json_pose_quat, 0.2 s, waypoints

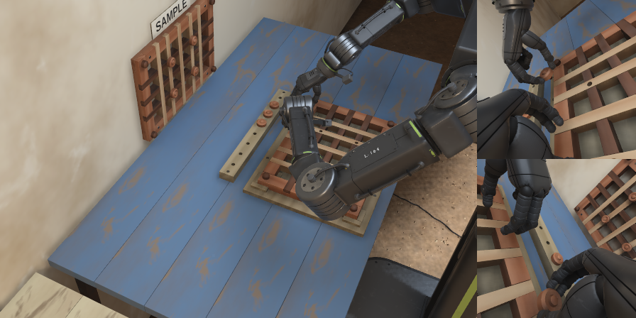R 483 -132 94, 0 0 -100, 83 56 0, 24, tips 14 20 105, 20 56 105, 5 57 105, -9 36 47, -18 35 43. L 456 2 86, 0 0 -100, -38 92 0, 39, tips 13 -14 105, 19 -65 105, 5 -65 105, -8 -34 54, -18 -33 49. Base. Camera 119 1073 1102, 31 -64 -71, -89 -45 1
{"right": {"position": [0.483, -0.132, 0.094], "rotation": [0.000, 0.467, 0.884, 0.001], "gripper": 0.024, "thumb": [0.014, 0.020, 0.105], "index": [0.020, 0.056, 0.105], "middle": [0.005, 0.057, 0.105], "ring": [-0.009, 0.036, 0.047], "little": [-0.018, 0.035, 0.043]}, "left": {"position": [0.456, 0.002, 0.086], "rotation": [0.002, 0.194, -0.981, -0.001], "gripper": 0.039, "thumb": [0.013, -0.014, 0.105], "index": [0.019, -0.065, 0.105], "middle": [0.005, -0.065, 0.105], "ring": [-0.008, -0.034, 0.054], "little": [-0.018, -0.033, 0.049]}, "base": [0.000, 0.000, 0.000]}

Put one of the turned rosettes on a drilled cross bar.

{"right": {"position": [0.437, -0.115, 0.087], "rotation": [-0.001, 0.466, 0.885, 0.001], "gripper": 0.009, "thumb": [0.014, 0.030, 0.103], "index": [0.018, 0.050, 0.103], "middle": [0.006, 0.052, 0.103]}, "left": {"position": [0.496, 0.017, 0.087], "rotation": [-0.002, 0.250, -0.968, -0.002], "ring": [-0.008, -0.034, 0.055], "little": [-0.017, -0.033, 0.049]}}
